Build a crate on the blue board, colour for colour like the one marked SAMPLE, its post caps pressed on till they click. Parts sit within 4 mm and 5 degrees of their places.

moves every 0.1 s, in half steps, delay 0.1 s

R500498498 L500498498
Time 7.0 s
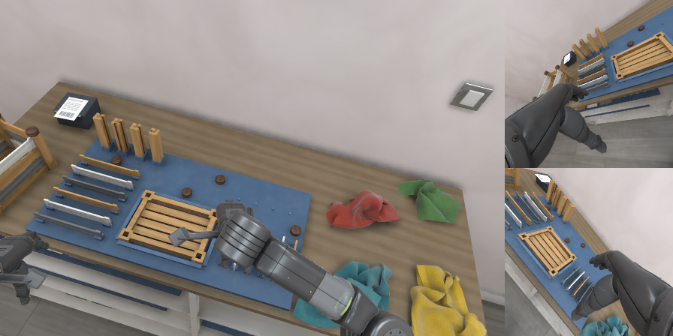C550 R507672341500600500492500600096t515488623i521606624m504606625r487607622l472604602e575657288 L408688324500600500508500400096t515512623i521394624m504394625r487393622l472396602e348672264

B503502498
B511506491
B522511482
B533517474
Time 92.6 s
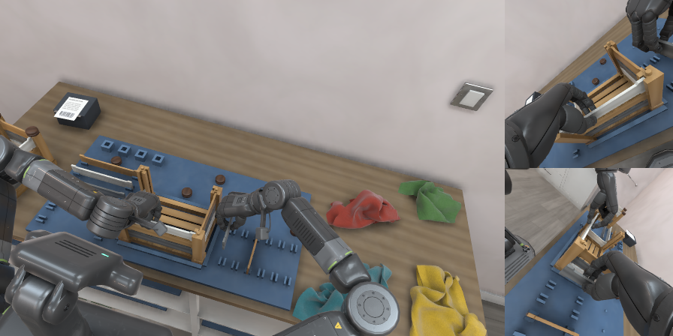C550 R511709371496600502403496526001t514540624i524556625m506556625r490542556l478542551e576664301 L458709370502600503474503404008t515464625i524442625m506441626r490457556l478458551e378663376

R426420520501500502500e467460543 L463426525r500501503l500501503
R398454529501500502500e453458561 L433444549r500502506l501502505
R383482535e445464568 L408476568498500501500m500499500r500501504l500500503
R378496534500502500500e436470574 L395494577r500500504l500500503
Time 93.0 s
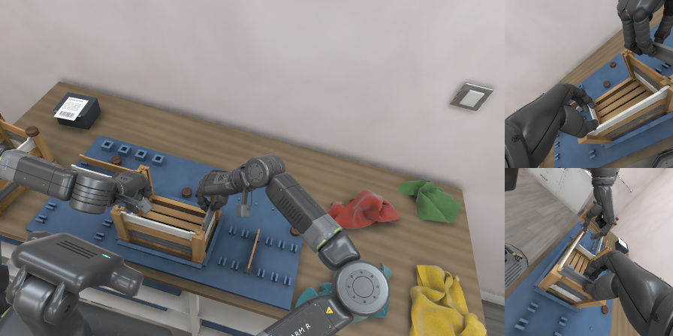C550 R495695376494600503404494526001t514540624i524556625m506556625r490542556l478542551e570654309 L448697377502600503474503403022t515472625i524435625m506434626r490459561l478460556e367659372

R378498534e429474572 L393498578r500500502l500500502
R380498534e420476572 L395498577r500500502
R384500532503502501500e416480567 L397500577499500503500r500500502
R384498532e414482559 L397500578r500500502l501500501
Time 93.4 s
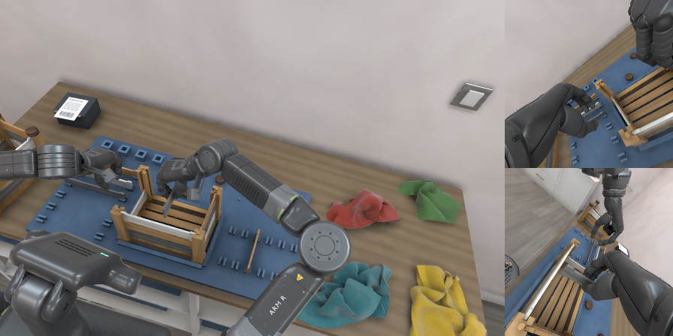C550 R469695384495600502404494526001t514540624i524556625m506556625r490542556l478542551e554648324 L426697395501600502474502403023t515472625i524434625m506434626r490459564l478461558e344667362

R386500531e405488558 L399504576
R396500530e408494551 L403524572500498500500r500501501
R413502525501502502500e423500539 L412550566
R446514517 L437582548501500502500
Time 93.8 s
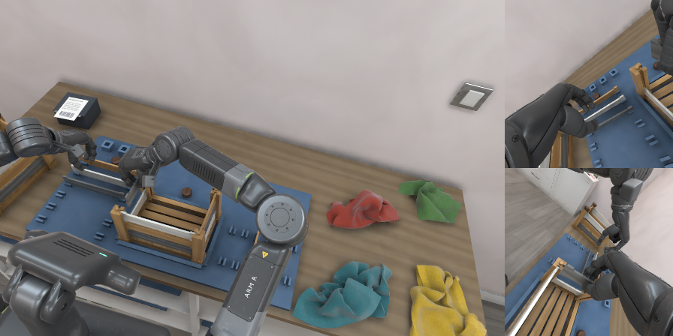C550 R447695390495600503404494527001t514540624i524556625m506556625r490542556l478542551e535645336 L406699409501600500474501403023t515472625i524434625m506434626r490459566l479461559e332673351

R475524508 L462604530501500502500
R496518500 L485608512
L496598501
L501574497
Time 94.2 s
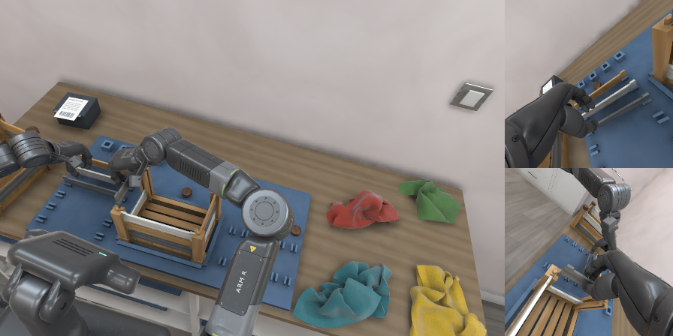C550 R439699392494600503404494528001t514540624i524556625m506556625r490542556l478542551e528647340 L396723417500600500474500403023t515472625i524434625m506434626r490460566l479460559e327680346

R501496497502500499500 L501552497
L501526497
R501498497
hold
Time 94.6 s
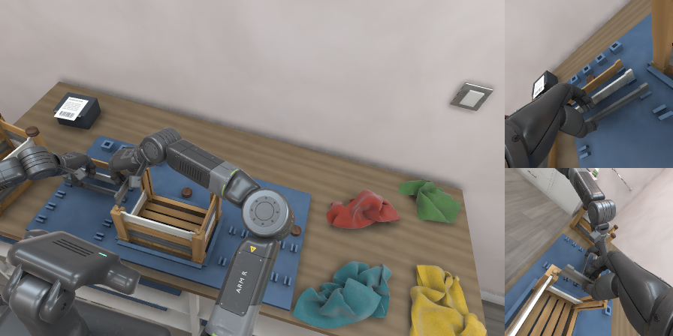C550 R439699392494600504404494528001t514540624i524556625m506556625r490542556l478542551e528647340 L396733417500600500474500403023t515472625i524434625m506434626r490460566l479460559e327684345

hold
R501498497
hold
R503498497 L506496498
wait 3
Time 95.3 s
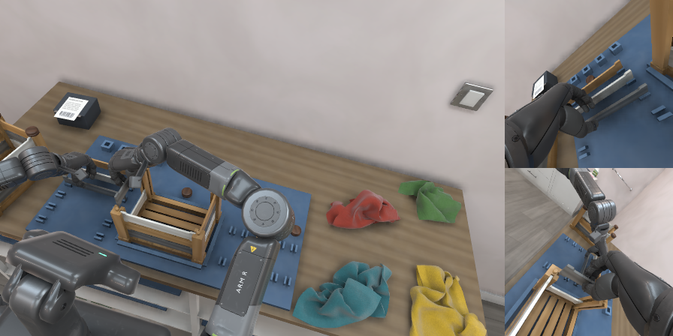C550 R439699392494600504404494528001t514540624i524556625m506556625r490542556l478542551e528647340 L397732417500600500475500403023t515472625i524434625m506434626r490460566l479460559e327684345

R503500497 L501512497t500496500i499503500m500503500e503496503
R505502496501502502500 L501526497t500493500i499505500m500506500
R505506496 L501532497498500501500i500505500
R503508497 L501528497t500494500i500505500m500506500
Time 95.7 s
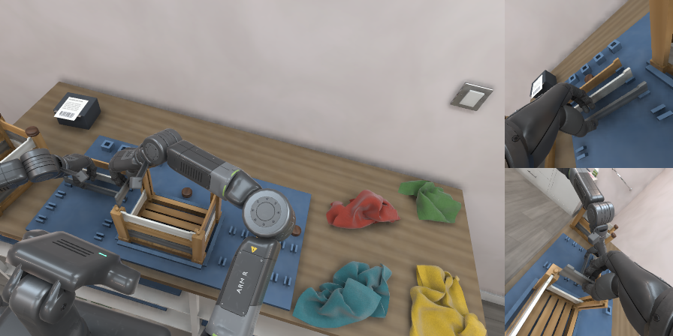C550 R440699392494600504404494528001t514540624i524556625m506556625r490542556l478542551e529647340 L397734417500600500474500403019t515470625i524436626m506436626r490460566l479460559e327683345

R501510497 L501516497t500494500i500505500m500506500
R501510497 Lt500494500i500506500m500506500
R501506497t502512497m500493497r500501499 Lt500494500i500506500m500506500
Lt500499499i500506500m500501499
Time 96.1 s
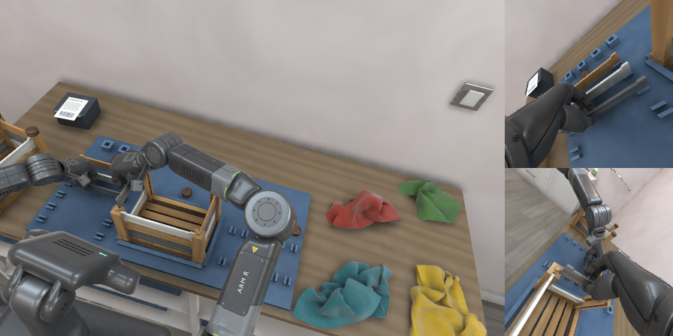C550 R440702392494600504404493529001t514540624i524556625m506556625r490542556l478542551e529648340 L397739417500600499474499403004t515462625i524443626m507444626r490460566l479460559e327685346

Lt500493498i499502499m500503498
Lt501488496i499503498m499504497r500499498l500500499
Lt501483494i498504497m499506497r500500497l500500497
L501498497i499506497m499507497r500500497
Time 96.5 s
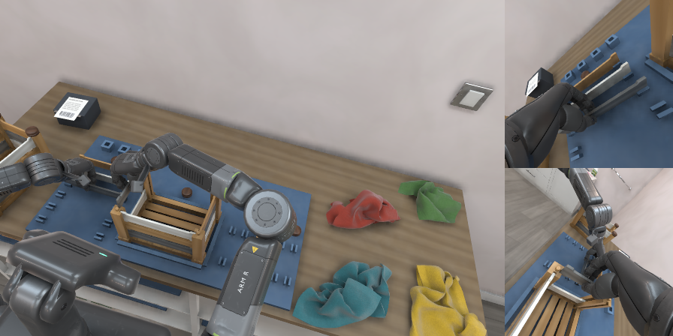C550 R440702392494600504404493529001t515539625i524556625m507556625r490543556l478542551e529648340 L397739417500600499474499403002t515462625i524445626m507445626r490460566l479460559e327685346

Lt501486495r500500497
L501498497r500500497l501499498
R503498497 Lr500500497l501499498
hold
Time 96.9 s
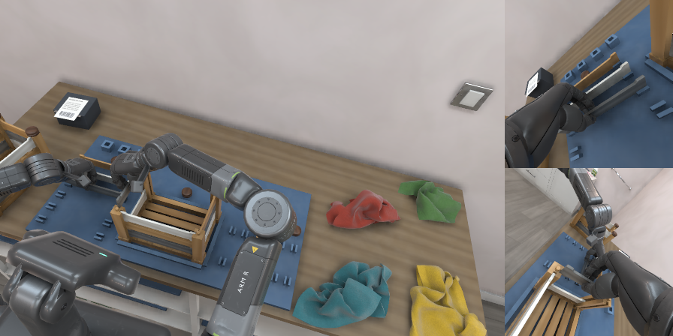C550 R440702392494600504404493529001t515539625i524556625m507556625r490543556l478542551e529648340 L397740417500600499474499403001t515461625i524444625m506444626r490460562l479460556e327685346

Lr500500497l500500498
L501498497
R499506498499500498500
R497518499499500492500 L501496497r500499498l500499498
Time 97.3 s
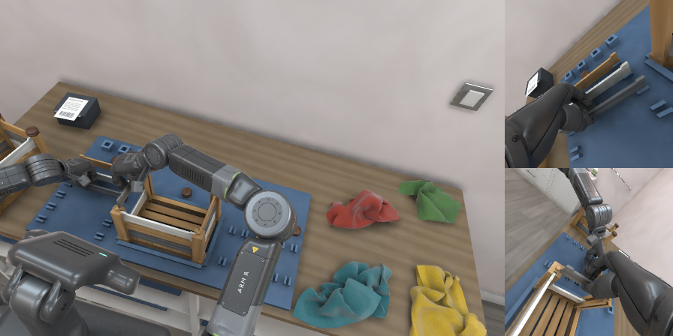C550 R440702392494600504404493529001t515539625i524556625m507556625r490543556l478542551e530648340 L397740417500600499474499403001t515461625i524444625m506444626r490460559l479460553e327685346

R497536499498500490500e478502509 L501492497503500501500
R499552498e485510510 L501486497
R501562497499500498500 L501478497500500500500i498507498r499499499
R503562497 L502468499
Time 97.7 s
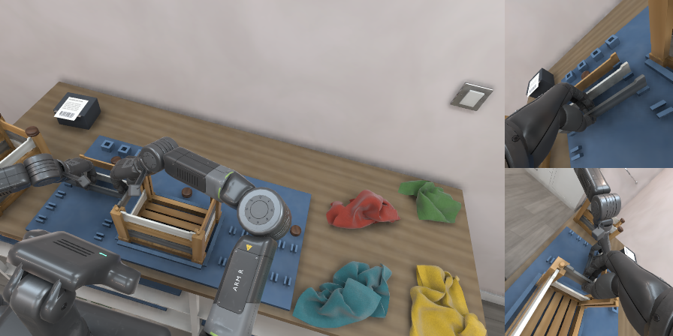C550 R439710392499600503404498529001t515539625i524556625m507556625r490543556l478542551e526649342 L397739417500600500474500403001t515461625i524444625m506444626r491459557l479459551e327685346

R501554497 L502466499
R501538497 L501464497t502486496r500498499
R500522496 L501472497
L501484497
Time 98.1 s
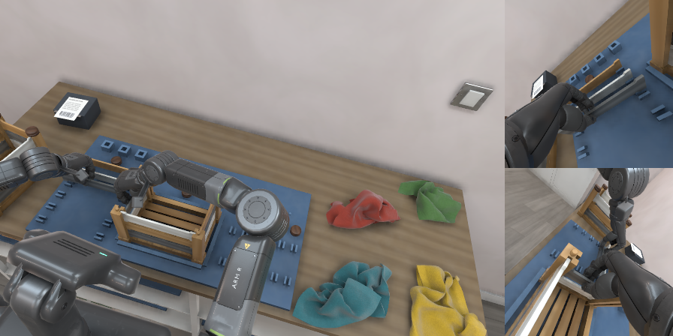C550 R440722392499600502404498529001t515539625i524556625m507556625r490543556l478542551e526655344 L397732417500600500474500403001t515461625i524444626m506445626r490458556l478459551e327683345

R501500497
hold
hold
R501496497t501506498i499497499m500497498
Rt499500500i500499500m500499500
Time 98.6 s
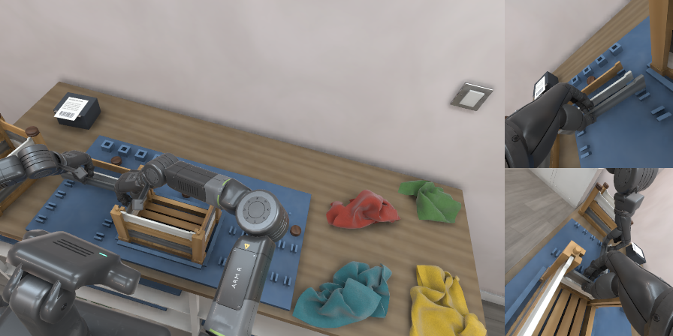C550 R440723392499600502404498529001t515539625i524556625m507556625r490543556l478542551e526655344 L397731417500600500474500403001t515461625i524444626m506445626r490457556l478459551e327683346

Rt500499500i500501500m500501500
R501492497t500499500i500502500m500502500 L501494497
R501478497t500498500i500503500m500503500 L501478497
R502458499t500498500i500503500m500503500e499480492 L501458497
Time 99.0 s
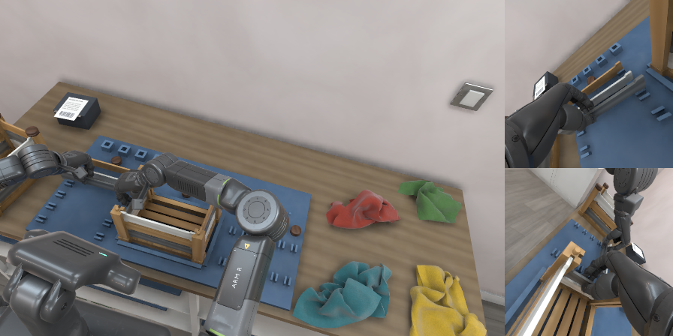C550 R439722392499600502404498529005t514537625i524557625m507558626r490543556l478542551e526655344 L397730417500600500474500403001t515461625i524444626m506445626r490457556l478459551e327683346

R502432499t500491499i500508500m500508500r500500503l500500502e494468490 L503432497
R505412496t501491499r500499504l500499503e502462482 L503412497
R522402491t501493499i500505500m500504500r500498507l501498506e515462477 L507394497502500499500
R545408485l501498505e534470472 L518388495
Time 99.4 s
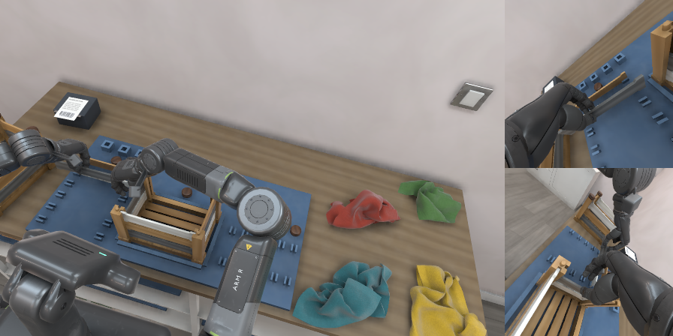C550 R440707392499600503404498529021t515529625i524565625m507565626r490542559l478541553e527649342 L397715417500600500475500403001t515461625i524444626m506445626r490457556l478459551e328680346

R579440476500498500500r500500504l500500503e561482464 L544398492
R604476468r500500502l500500502e580494456 L574418486500502500500
R617496465r500500502l500500502e590508450 L600448483e558464555
R619498463497500499500e590516446 L615474481e566468560
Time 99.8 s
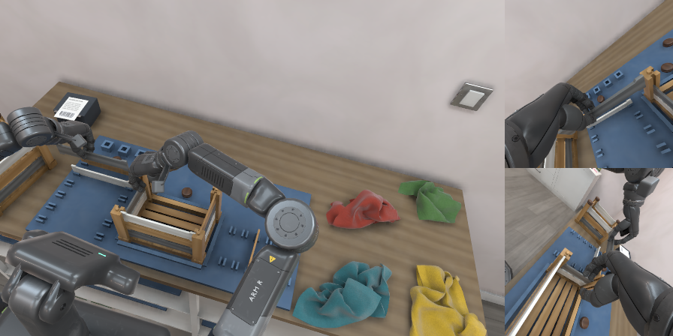C550 R458697387499600503404498528023t515528624i524566625m507565626r490541564l478540558e539644333 L408696415501600501474501404001t515461625i524444626m506445626r490457556l478459551e334673353

R617498463497498499500r500500501e583520442 L617492480501502502500e574478557
R617496463497498499500t500501500r500499501e577522438 L619498480e584480555
R617498463e572524436 L618500478e587478554
R615498464e565526434 L618498478e593476547
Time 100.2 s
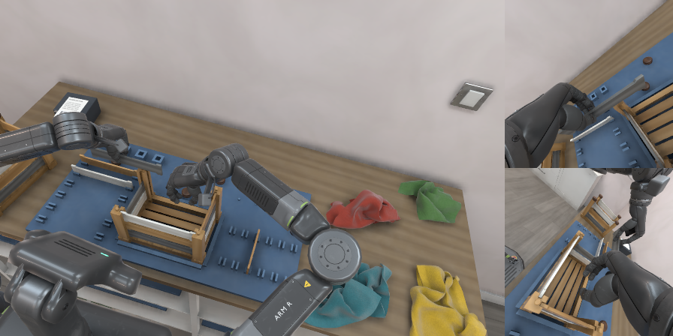C550 R483697380499600502404499527022t515528624i524566625m507565626r490540566l478539559e558648320 L433695411499600501473501404001t515461625i524444626m506445626r490457556l478459551e350667366

R615498464497498499500e558528433 L617496480501502497500e597480540
R617498463e551530433 L614498479e601484534
R615506464e546532435 L600500483500502500500e592486527
R611514466e538532438 L582502485
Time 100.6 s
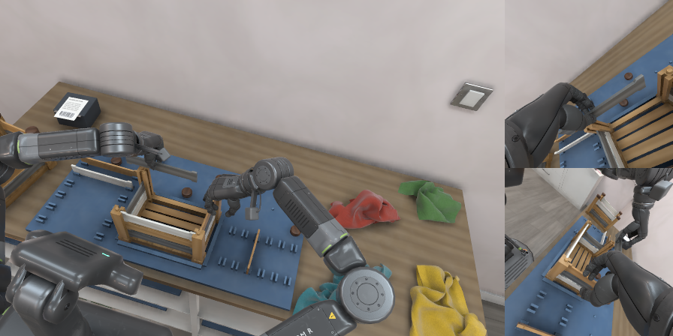C550 R508697372499600501404499527022t515529624i524566625m507565626r490540566l478539559e571654305 L458695407500600501472501404001t515461625i524444626m506445626r490457556l478459551e371663374

R602540469 L552512491
R586566473499498496500 L523520493
R557592482 L506516498
R529604491e510536487
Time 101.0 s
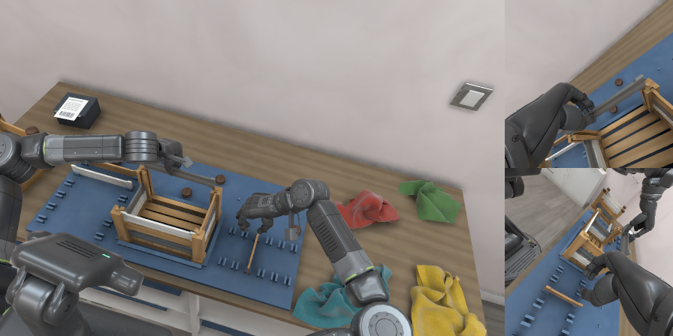C550 R529708366500600501403500526022t515529624i524566625m507565626r490540566l478539559e579663292 L468698406499600501472501404001t515461625i524444626m506445626r490457556l478459551e382662377

R511600496
R501586497500500500500
R499564498
R497540499
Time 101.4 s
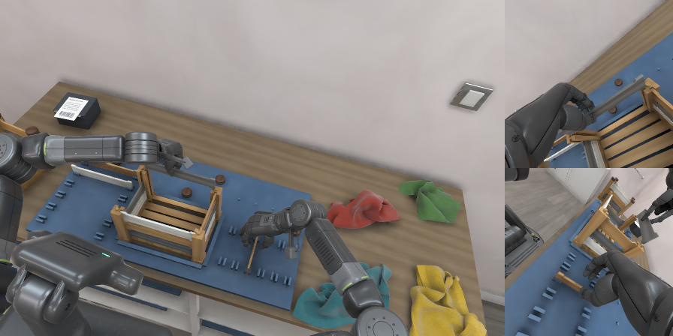C550 R531728365500600500403500525022t515529624i524566625m507565626r490540566l478539559e581670291 L468698406500600501472501404001t515461625i524444626m506445626r490457556l478459551e382663377

R497518499
hold
hold
R497498499
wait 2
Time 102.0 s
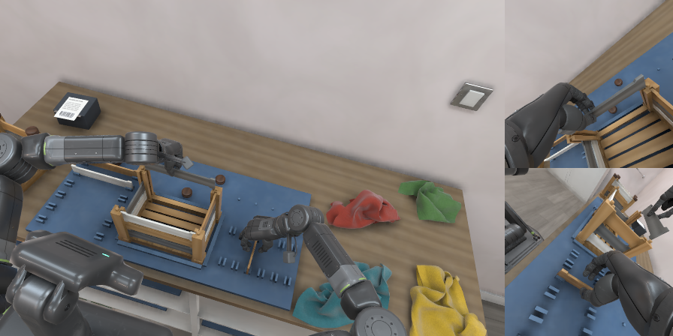C550 R531732365500600500403500526022t515529624i524566625m507565626r490540566l478539559e581673291 L468698406500600501472501404001t515461625i524444626m506445626r490457556l478459551e382663377

L496498500
R496496500 L494498500
hold
Lt501486495i498508497m500506498
R497498499
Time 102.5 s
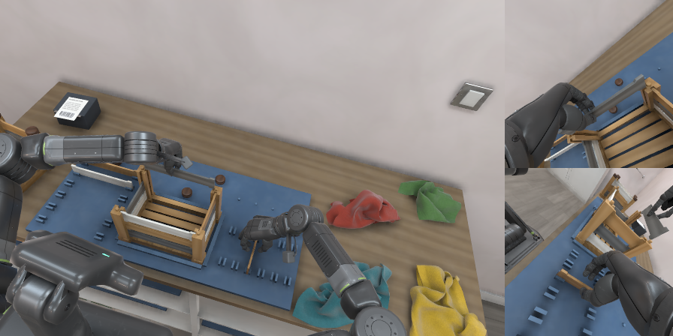C550 R531732366500600500403500526022t515529624i524566625m507565626r490540566l478539559e581673291 L468698406500600501472501404001t515461625i524444626m506445626r490457556l478459551e382663377

hold
R497508499t500504500i500495500m499494500 L497500497
R497522497 L497502497
R497532497t500504500i500495500m500494500 L497506497502498499500
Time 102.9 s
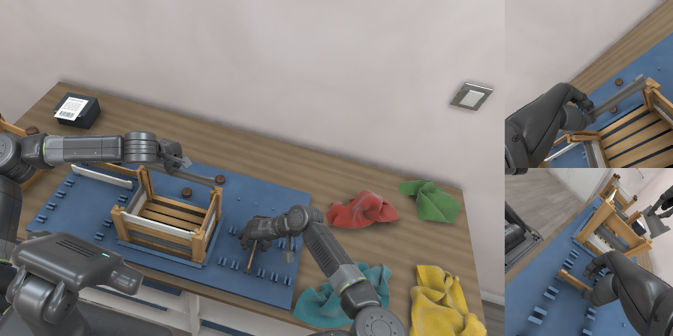C550 R531733366500600500403500526020t515529624i524565625m507564626r490540566l478539559e581673291 L468698406500600501472501404001t515460625i523444626m507444626r490457556l478459551e382663377

R497532499t500504500i500495500m500494500e498502507 L497508499
R497522499t500504500i500495500m500494500e497500510 L497510499500500500500
Rt500504500i500495500m500494500 L497510499
R497500499t500504500i499494500m500494499 L497508497
